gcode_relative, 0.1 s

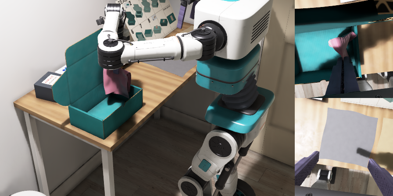R 369 -249 238, 18 0 -98, 0 -100 0, 116. L 434 218 180, -1 0 -100, 0 -100 0, 3. Base. Camera -510 1440 1106, 45 -69 -57, -84 -54 0

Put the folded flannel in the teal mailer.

T2 G91 G1 X0.2 Y0.0 Z-11.8 A0.0 B0.0 C0.0 S0.0
